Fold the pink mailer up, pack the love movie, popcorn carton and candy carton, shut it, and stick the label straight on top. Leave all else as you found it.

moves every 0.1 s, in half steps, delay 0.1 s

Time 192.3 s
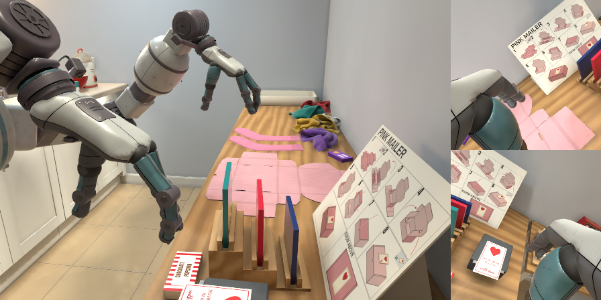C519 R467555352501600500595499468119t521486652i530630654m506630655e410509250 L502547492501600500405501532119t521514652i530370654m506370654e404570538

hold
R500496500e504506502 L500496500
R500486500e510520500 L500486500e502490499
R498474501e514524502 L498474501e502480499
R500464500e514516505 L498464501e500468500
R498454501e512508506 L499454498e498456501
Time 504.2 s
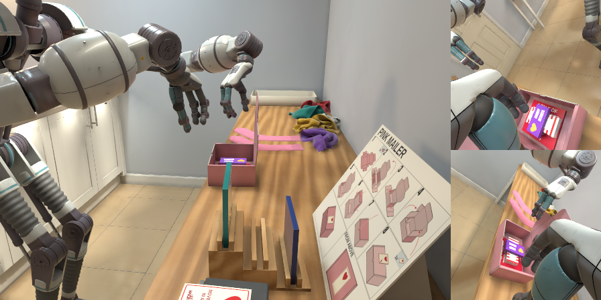C519 R479556487517599502530493595047t521525653i530592654m506592654e377534403 L512563569521597491568492572069t521487653i529398655m506398654e439528659

R536496521494462495500 L504436532503522498500
R536494521494460495500 L504462515
R537498522493460498500
R540496523493462498500
R540496523493462498500
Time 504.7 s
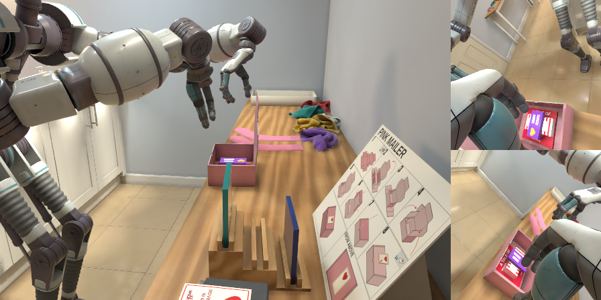C519 R489555493520598503495498600047t521525653i530592654m506592654e393534414 L512553574522597489577490563069t521487653i529398655m506398654e440523659

R536496521494462495500e559482545
R536496521494462495500e558480547
R536494521494462495500e557480549
R537498522492460496500e558480554
R537496522492460496500
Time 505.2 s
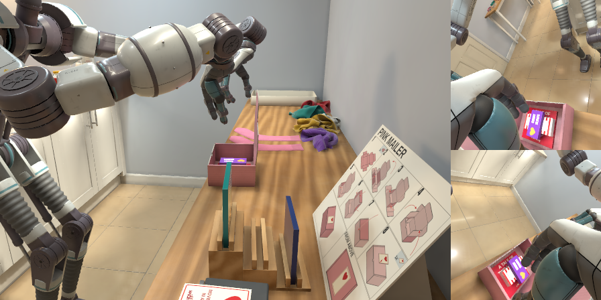C519 R498554498522597506461503592047t521525653i530592654m506592654e408530427 L512553574522597490577490563069t521487653i529398655m506398654e440524659

R539496521493462498500
R540496523495462496500
R546502518495468496500
R556510511495476496500
R564520504496488498500 L500500500
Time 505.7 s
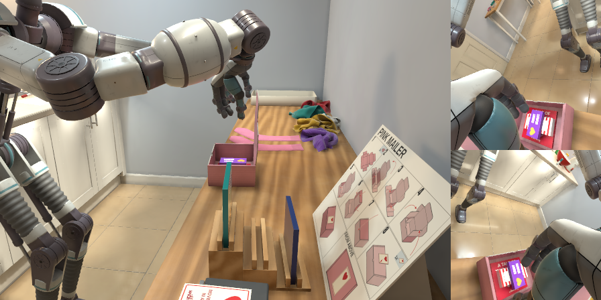C519 R509554504522597509434508575047t521525653i530592654m506592654e421524443 L512553574522597489577490563069t521487653i529398655m506398654e440524659

R567524499
R553522497499500498500
R528510497
hold
hold
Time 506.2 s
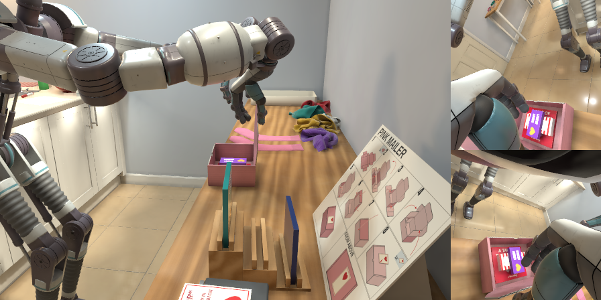C519 R521558504522597509431509572047t521525653i530592654m506592654e427521453 L513553574522597489577490563069t521487653i529398655m506398654e440524659

hold
hold
hold
R504502502 L501502502
hold
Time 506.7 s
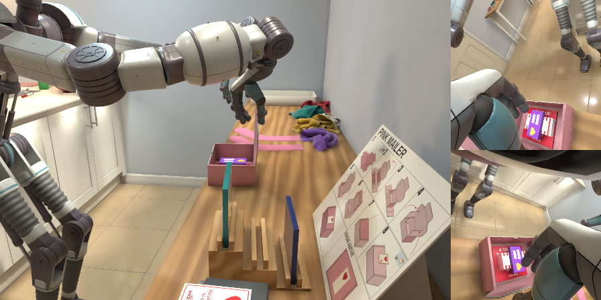C519 R521558504523597509431510572047t521525653i530592654m506592654e427521453 L512553574522597489577490563069t521487653i529398655m506398654e440524659

hold
R500500500
hold
L504502499t501497500i500501500m500502500
L526510498t501493500i500504500m500505500
L548518497t500494500i500508500m500508500
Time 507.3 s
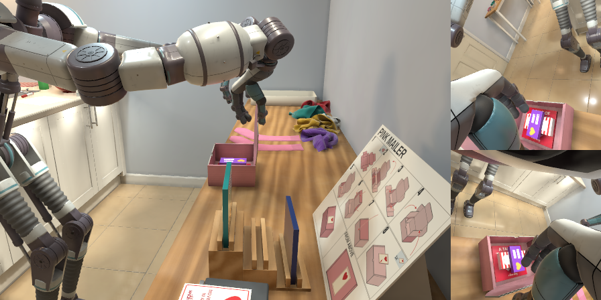C519 R521558504523597509431510572047t521525653i530592654m506592654e427521454 L513553574522597489577490563066t521485653i529399655m506399654e441524657

L561524494t500495500i500505500m500505500
L558524494t500496500i500505500m500505500
L536516495i500504500m500504500
Lt500496500m500503500
Lt500498500i500504499
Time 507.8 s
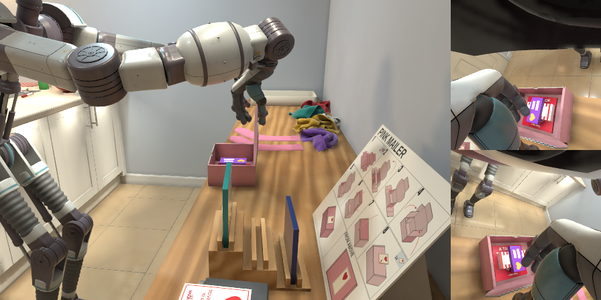C519 R521559504523597509431510572047t521525653i530592654m506592654e427521454 L525558573521597489577490563050t522478653i529408655m506408654e445523648

L500498503t500492499i500506499m500503500
Lt500499500i501500500m501500500
Lm500499500
Li500497500
L499500498
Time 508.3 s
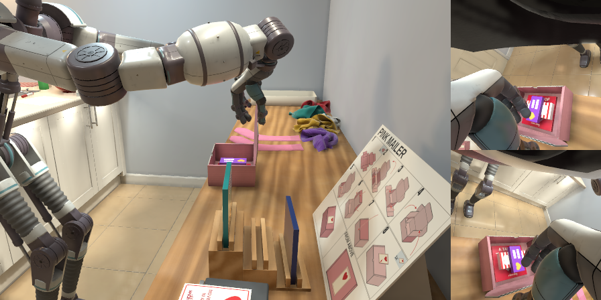C519 R521558504523597509431510572047t521525653i530592654m506592654e427521454 L525558573522597489577490563045t522475653i530410655m506409654e445523648

R499500498 L499498498
hold
hold
hold
R504526502e500502503 L503526498e498506501
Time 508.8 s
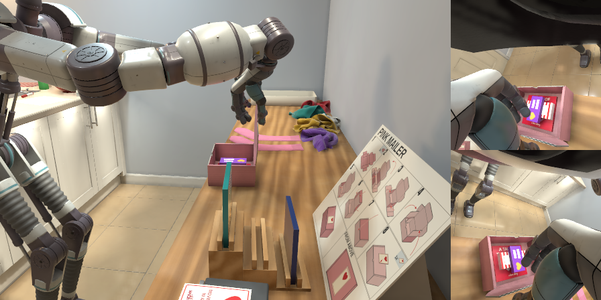C519 R521558504523597509431510572047t521525653i530592654m506592654e427521453 L525558573522597489577490563046t521475653i530409654m506408654e445523648

R506548505 L505550496499498498500e496516501
R508554507502506499500 L505558494497492500500
R508540507504516499500 L505542494494484499500
R502520506509526498500 L501522494490474500500
R495506506512534499500 L496506495488466501500
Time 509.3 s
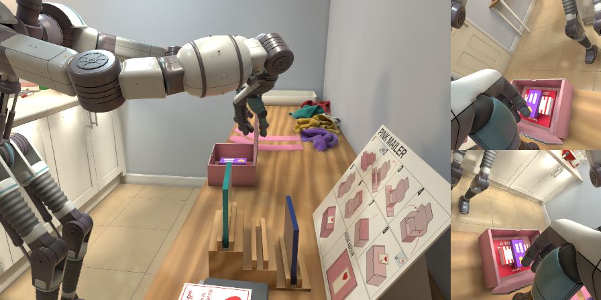C519 R523569505524597509439508579047t521525653i530592654m506592654e425526452 L527568572523597488570492571046t522475653i530409654m506408654e443528650

R492498506513536498500 L491498494487464500500
R491496504514536499500 L491496494487464500500
R492498506514536499500 L491498494486464501500e470520550
R492498509514538499500 L491498494486464501500
R490496510513538498500e459530453 L490498493486462501500
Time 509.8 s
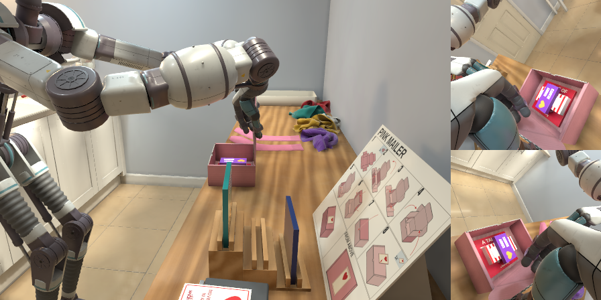C519 R521568507528595511468499595048t520523653i530592654m506592654e416535441 L524568570526595486543501590048t520477653i530409654m506408655e436534662

R488494511513536498500m499499500e459526456 L487496490487462500500
R487494512514536499500t501504500i500499500e458526461 L486496488486462498500t502497500m499501500
R488496517514536499500t502508499i500496499 L486496485484464499500
R489496521514536499500t502512498i500494499m500498499 L488496481484464499500t503496499
R489498528513536498500 L486498475487464500500t503495499
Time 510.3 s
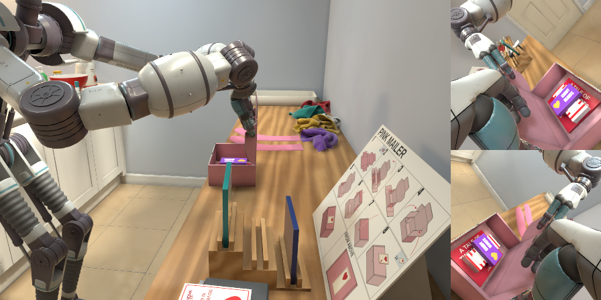C519 R518567511532594511500488599044t521524653i530588654m506590654e407541432 L522567567531594485512512599049t520478653i530409654m506410654e428538671

R492498539513532498500t501509499m500498500 L487498462487468500500t503494499
R494496545510524497500t501505500i500501500m500499500 L489496456490476500500
R497498532506512498500t500497501i500506501m500502501 L493498468494486499500t500496500
R501500514502504499500t500496501i500505501 Lt500495500
hold
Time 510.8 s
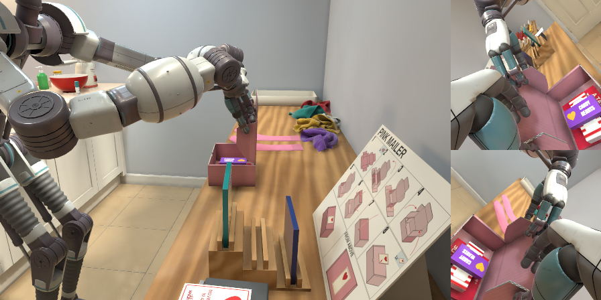C519 R517566518535593512517481597047t521523653i530590654m506591654e403545430 L520566560534593485493518598048t522478653i530409654m505409654e426540673

Rt501500500 Lt500494500m501499500
Rt501502500i500499500m500498500 Lt500497500i500501500m501502500
R500502497t501503500i500495500m500495500 L500502500500502500500t500499500i500504500m500505500
R501502494m500495500 L502502503
R501502494t501502500i500495500m500495500 L502502506i500504500m500505500
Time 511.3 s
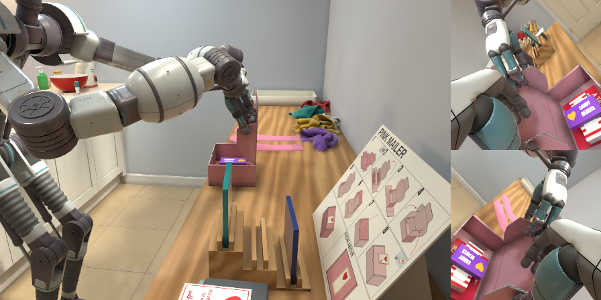C519 R517566517535593512517481597044t521523654i530587655m506587654e403545430 L520566560534593484494519598045t522478654i530412654m506413654e426541673

R499502496500498500500i500495500m500495500 L500502507i500504500m500505500
R498502494i500495500m500495500 L499502506500502500500i500504500m500505500
R500502493i500495500m500495500 L499502506t500499500i500504500m500505500
R500502493i500495500m500495500 L499502506i500504500m500505500
R500502493500498500500i500495500m500495500 L500502507i500504500m500505500
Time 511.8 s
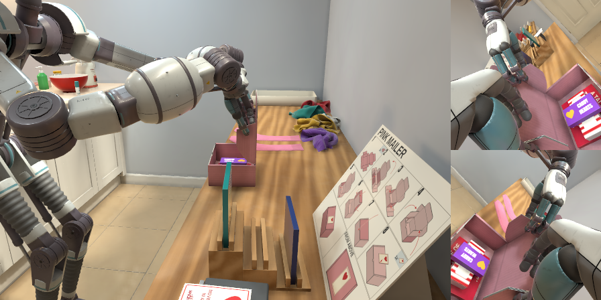C519 R517567516535593512516481597036t521523654i530579655m506579655e403545430 L519566562534593484495519598038t522478654i529418654m506421655e425541674

R498502494i500495500m500495500 L502502506501502502500i500504500m500505500
R499502496i500495500m500495500 L502502506i500504500m500505500
R501502494i500495500m500495500 L501502504i500505500m500505500
R500502493498498501500i500495500m500495500 L499502506i500505500m500505500
Ri500495500m500495500 L500502503502502499500i500505500m500505500
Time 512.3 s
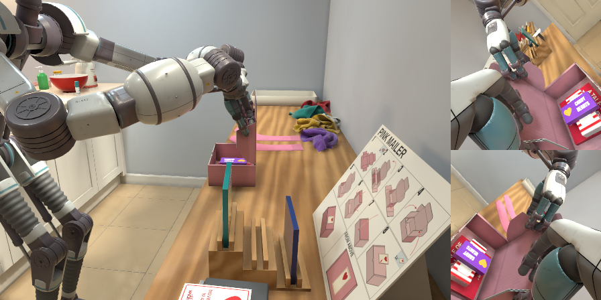C519 R517567514535593512515482597028t521523654i530571655m506571655e402545429 L519567563533593484496518598031t521478654i529425655m506429655e425540674

R499500498i500495500m500495500 L500500503i500505500m500505500
Ri500494500m500495500 Li500505500m500505500
Rt501510499i500498499m500500499 Li500505500
Rt501516497i500496497m500499498 Li500505500
Rt502521496i500493496m500498498 Lt500490499i500502499m500501499
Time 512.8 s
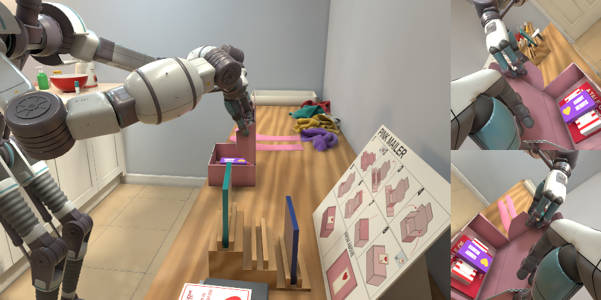C519 R516567514535593512515482597016t522529653i530564653m506566654e402545429 L519567564533593485497517598024t521478654i529433655m506435655e425540674

R500500500t501518496m500497498 Lt501483497i500505497m500503498
R498500501500500497500t501514497i499493498m500495499 L497502500499502498500t501477496i500507496m500505497
R481508502498500484500e472510476 L483508500498500484500t501481496i500507497
R465514504497500470500t501510498i500494499m500496500e446524458 L464516502497500470500t501485497i500506498m501505499
R451520505498498461500t501512497i500493498m500496499 L452520503498500461500i500505499e443516558
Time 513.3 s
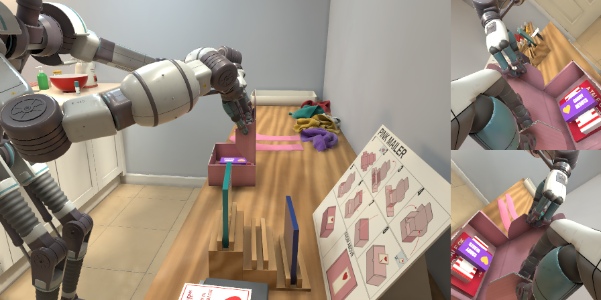C519 R514569514544589510513482598000t522540651i529559652m506562653e397547425 L517569564543589484499518598000t522460651i530441651m506440652e420542679

R451522505500498460500t501513497i500492498m501495499 L451520502497500460500t501489497i500506499m500505499e443514553
R455528504498500461500t501514496m501495498 L456526501497500460500t501488497i500507499
R460534503498500461500t501515496i499492497m501494498 L461534502497502462500t501487496i499507498m500505498
R462538503498500461500i499492497m500494498 L464536502498502461500t501486496
R465540504497500460500 L467540503498500461500t502485496i499507497
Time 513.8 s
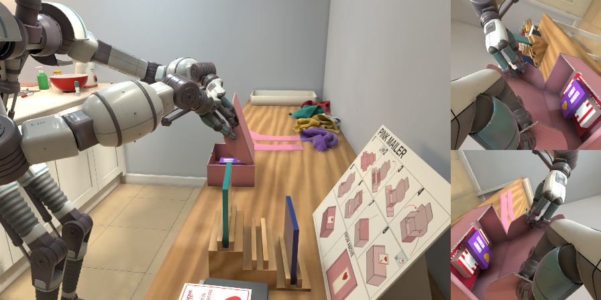C519 R504574515572569509506480598000t521540652i529558653m506561654e378557416 L507574565571569482506519598000t521461652i529442652m506441653e406547690

R467544503497500460500 L468542501497500460500
R471544502497500460500 L471544502495500461500
R474546502498500461500 L474546502495500461500
R477546503500500460500 L476546501498500461500
R478548501499500458500 L480550500498500461500
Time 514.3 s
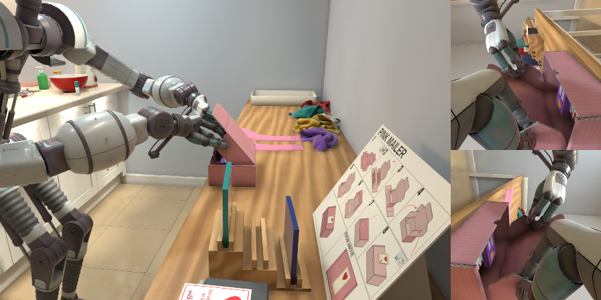C519 R497583515591541508499481598000t521540652i529557653m506560654e361567414 L499582565589540481513518597000t521461652i529442653m506441653e388564692

R483550500497500460500t503516495i500492496 L483550500497500460500
R486552501497500460500 L486552501497498460500
R486548501497500462500 L488550501498498461500
R490534500499500476500 L494536502499498476500
hold
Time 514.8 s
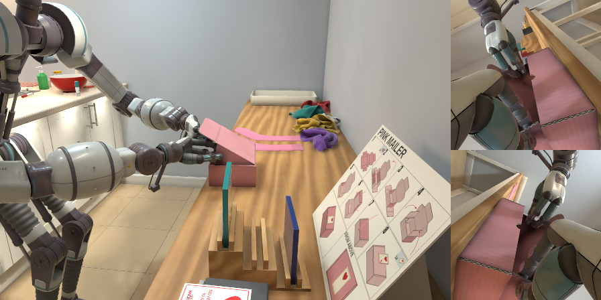C519 R493592515599511508493485599000t522540652i530558653m506560654e354572414 L496592565597511480518515597000t521461652i529442653m506442653e370583684

hold
R501504502
Rt502512497i499493497m500496498 Lt502489498i500506498m500503499
Rt501504499i500498499m500499499 Lt501496499i500502499m500501499
R500500500t500499500i501500500m500501500 L500502500t500500499i500499500m500500499
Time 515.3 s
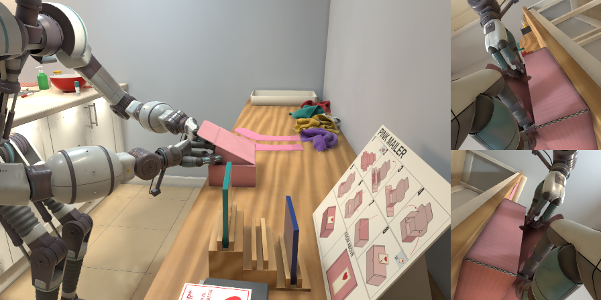C519 R493593515599510508493485599000t522539652i529558653m505560654e354572415 L496592565598510481518515597000t521461653i529442653m505441654e370583683

Ri500501500 Lt500500499m500499500
Ri500501500m500501500 Lt500500499i500498500
Rt501500500i500502500m500501500 Lt501500500m500499500
Rt501498500i500504500m500503500 Lt501501500i500496500m500497500
Rt501494500i500510501m500509500 Lt501505500i500490501m500491500
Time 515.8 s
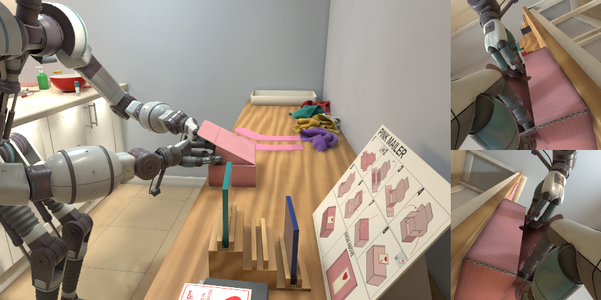C519 R493593515599510508493484599005t521536653i530560653m505563654e354572414 L496592565598510481518515597005t520465652i529440653m505439653e370583683

Rt501490500i500513500m500515500 Lt502509501i500482502m500488500
Rt500488500i500515501 Lt502513501i500481502m500483501
Rt499489500i500519501m500514500 Lt500512501i501482501m500486501
Rt499491500i500518501m500515500 Lt499510500i501486500m500485501
Rt500491501i500516501m500516501 Lt499509500i500487500m500484500
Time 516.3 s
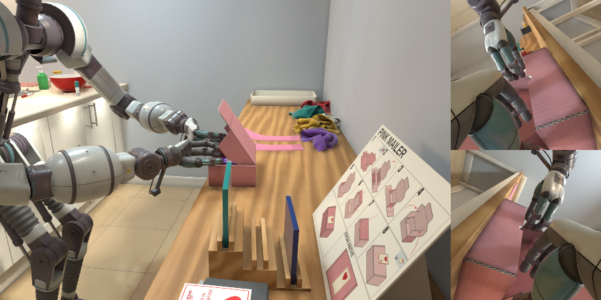C519 R493593515599510508493484599044t521521653i530585654m505584654e354572414 L496592565598510481518515597045t522481653i530413655m505417654e370583683

Rt500490500i500512500m500514500 Lt500509500i500488500m500485500
Rt500489500i500511500m500512500 Lt500510500i500489500m500487500
Rt500489500i500511500m500511500 Lt500508500i500491500m500490500
Rt500489500i500511500m500510500 Lt500504500
Rt500489500i500511500m500510500 Lt500501500
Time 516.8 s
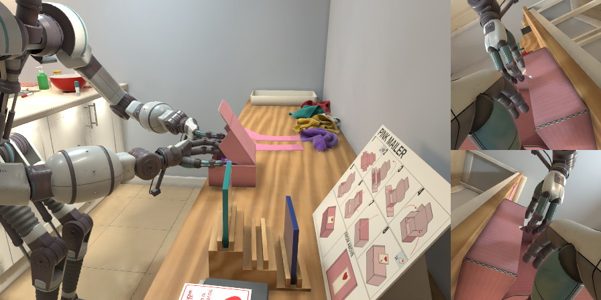C519 R493593515599510508493484599080t521504653i530605655m505605655e354572414 L496592565598510481518515597076t521493653i530397655m505397654e370583683

Rt500489500i500511500m500511500 Lt500499500
Rt500489500i500511500m500511500 Lt500498500
Rt501490499i500510500m500511500 Lt500497500
Rt501493499i500510500m501511500 Lt500497500
Ri500509499m501511500 Lt500497500
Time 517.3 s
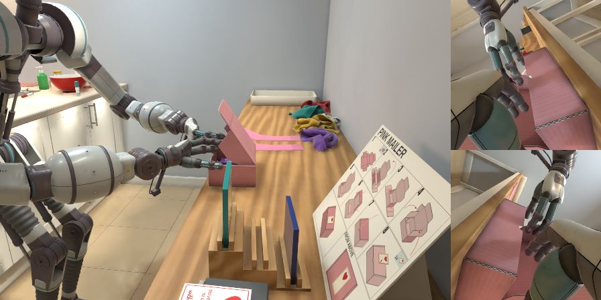C519 R493593515599510508493484599115t522488652i530623655m506623655e354572414 L496592565598510481518515597074t521491653i530397655m505396654e370583683

Ri500507499m500508500 Lt500497500
hold
hold
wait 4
R497500500 L496500501
R486496498 L487496502
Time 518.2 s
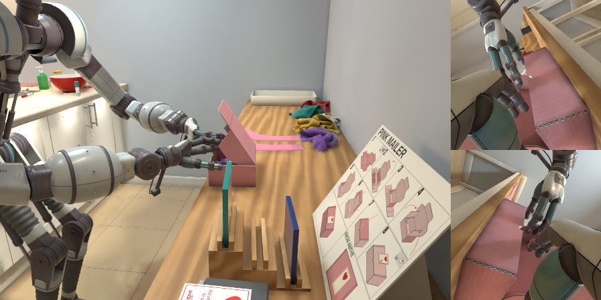C519 R493593515599510508493484599119t522486652i530630653m506630655e354572414 L496592565598510481518515597071t521488653i530397655m505396654e369583683

R473490498 L476490505
R455482497 L459482509
R441478492 L444476515
R443474468 L447472535
R455472441 L462468559
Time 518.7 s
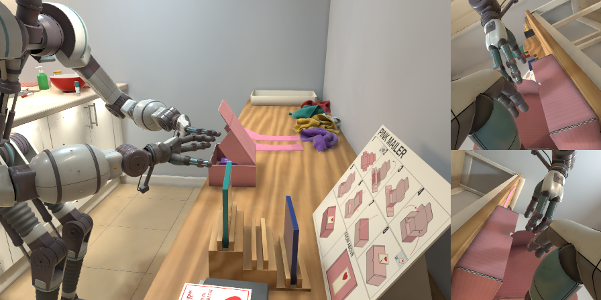C519 R482588512599510508493484599119t522486652i530630653m506630655e342572411 L485588569598510481518515597071t521488653i530397655m505396654e360582689

R472472416 L487468582501500502500
R485474401500502500500 L508472594502500506500
R500464404506506505500e482412443 L529472578503500518500
R514456422512512513500e481452469 L541478551506498531500
R525452456518514517500e479516506 L547484525505496534500e578402536
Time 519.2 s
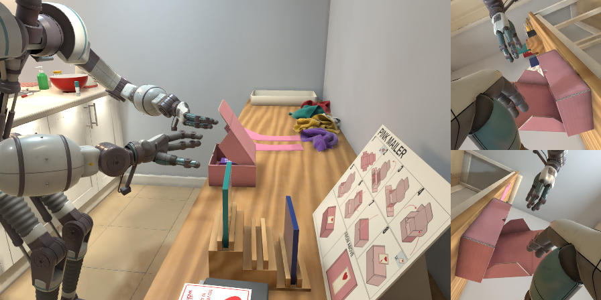C519 R479579490599514505498480598119t522486652i530630653m506630655e336552396 L487581587596522481516515598071t521488653i530397655m505396654e364559706

R529458488518514517500e473586548 L544490512506498531500e573420520
R530460503518516517500e475630579 L538494504506500531500e568432511
R526460505518516517500e484636595 L536494505507500530500e566438505
R528460501518518517500e502614592 L538494504506498531500e560450497
R532458506519518518500e522600596 L541494501507498532500e558468487
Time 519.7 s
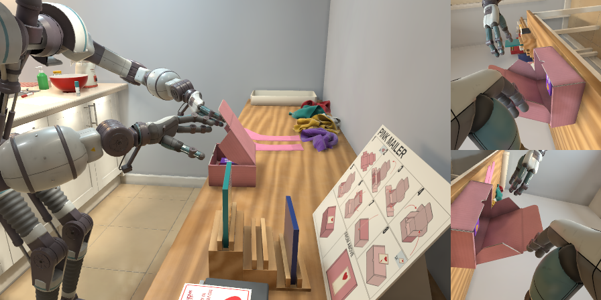C519 R486569489595530496515466593119t522486652i530630653m506630655e333577413 L497580590586548484510513599071t521488653i530397655m505396654e381542709

R537452509521520521500 L547492499507498535500e561480479
R540450510524522522500 L550492497506498538500e565488470
R540448510525522523500 L553494500506498541500
R541446511525522523500 L553492500507500540500
R541446511523520523500 L553494500507500540500
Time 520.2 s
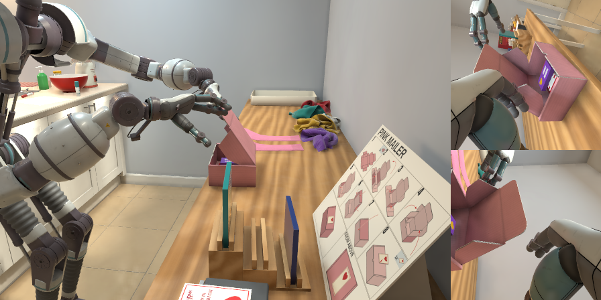C519 R495558490585550487539453579119t522486652i530630653m506630655e348596439 L509580590566574489505510599071t521488653i530397655m505396654e397539701

R541446511523520523500 L552494499507498540500
R542444509523522523500 L554494499507496540500
R543448510525522523500 L553496497507496540500
R542448509525522523500 L555496496507498540500
R542448509523520523500 L556498488509498538500
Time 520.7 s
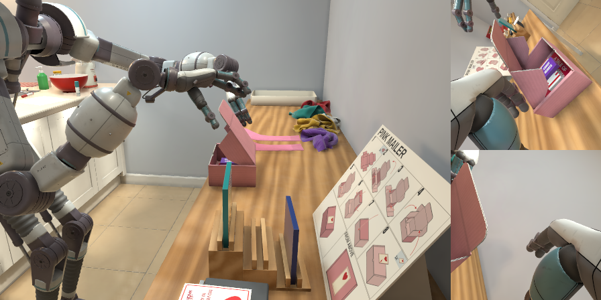C519 R505545493570570486563449559119t522486652i530630653m506630655e373595457 L521580590537593494501505600071t521488653i530397655m505396654e416539685

R542448509523520523500 L558500474509498538500
R542450513523520523500 L553508447507498535500
R541456521524520525500e586448530 L546514418506498528500e577488386
R541466544523520523500e578442516 L538520398506498521500e569488385
R539478568523520520500e568440501 L533520392503500518500e559490383
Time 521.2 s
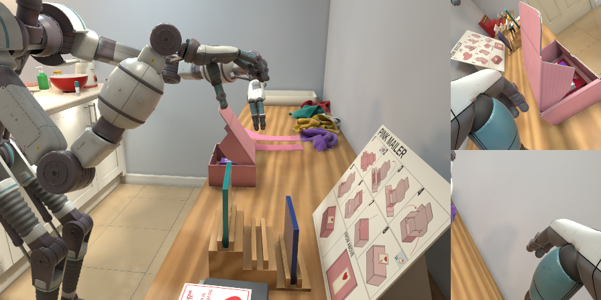C519 R515534498551586491582455535119t522486652i530630653m506630655e396583467 L533582575509600499500501600071t521488653i530397655m505396654e437536658

R537494592522518519500e560440493 L526524392502500513500e547498387
R534504602519516518500e554440495 L521526391502500509500e537500394
R534508607518514517500e553442507 L511530392501498504500e526502405
R532512609518514517500e553440510 L501532392
R526524588515512514500e536458505 L495526421
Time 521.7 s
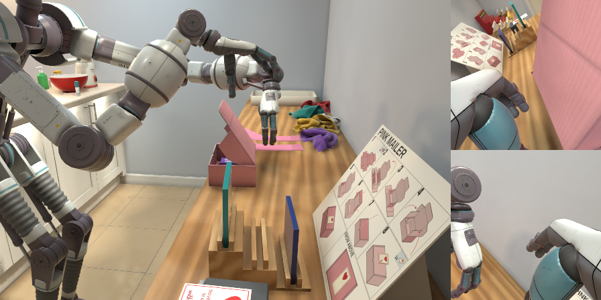C519 R523535524534594500593466515119t522486652i530630653m506630655e411568468 L537589548500600500499500600071t521488653i530397655m505396654e446536631

R515544554510506507500e511478484 L495512461
R505544524507502502500e493494475
R500522507503500500500e493498480
hold
hold
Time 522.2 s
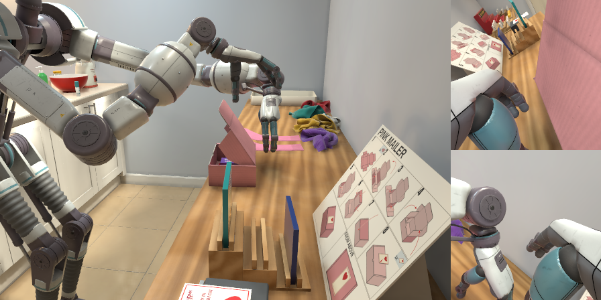C519 R525542532531595503595469510119t522486652i530630653m506630655e412564465 L537590542501600500499500600071t521488653i530397655m505396654e447537628

R500502500
hold
hold
L500500503
R498500501
R498500501
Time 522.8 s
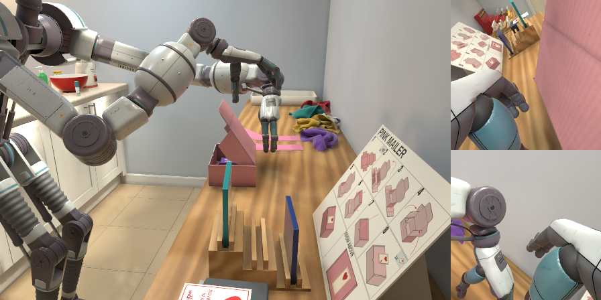C519 R525542532531595503595469510119t522486652i530630653m506630655e412564465 L537590543501600500499500600071t521488653i530397655m505396654e446537629

hold
hold
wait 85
R477514503
R452530506
R439544506
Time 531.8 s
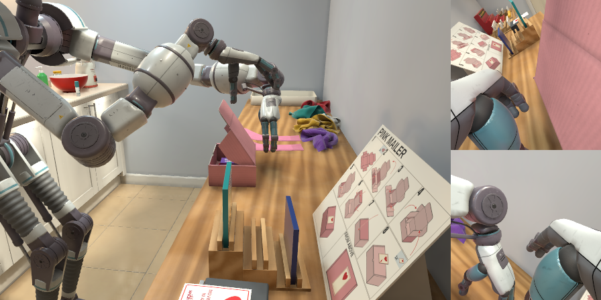C519 R521545532531595503595469510119t522486652i530630653m506630655e409568464 L537590543501600500499500600071t521488653i530397655m505396654e446537629

R439544506500500503500
R442550506499500506500
R446556505499500508500 L499504498
R451562505500500510500 L494518482
R454566505500500510500t499499500e463530488 L486532465
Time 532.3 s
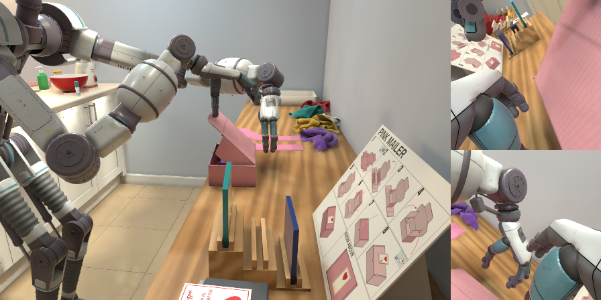C519 R506558534527596503596473510119t522487652i530630653m506630655e399578461 L537591542501600500499500600071t521488653i530397655m505396654e446538628

R455568504499500508500 L482542456501502502500
R460568503499500508500 L484540462
R465570504500500510500 L486538478
R471574505500500510500 L484534495
R475578504499500508500 L481524502
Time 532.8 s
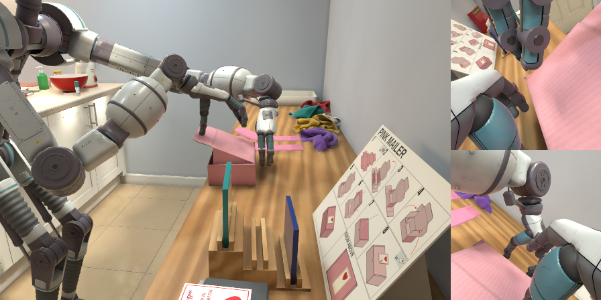C519 R496576534519598503598481510119t521487652i530630653m506630655e389586459 L532602534500600501500499600071t521488653i530397655m505396654e445543624

R480578503498500507500 L481512502
R487574500t501498500e466520491 L488504501
R492568499500500497500
R494564499502500489500
R494558499503500480500
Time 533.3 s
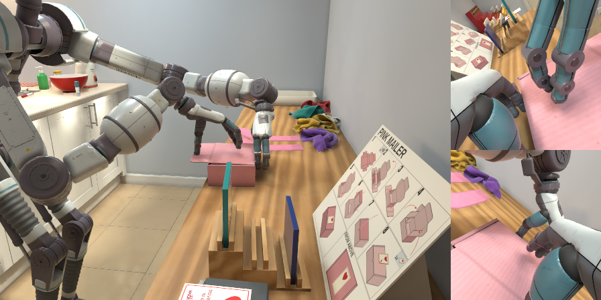C519 R493594535519598502598481510119t521485651i530630653m506630655e380592458 L530603535500600500500500600071t521488653i530396655m505396654e444545626

R494546499504500469500 L500500500
R493540498504500462500t501502501
R495538496504500459500
R498530497504500459500t501503501m500498500e419534496
R500522497504500472500
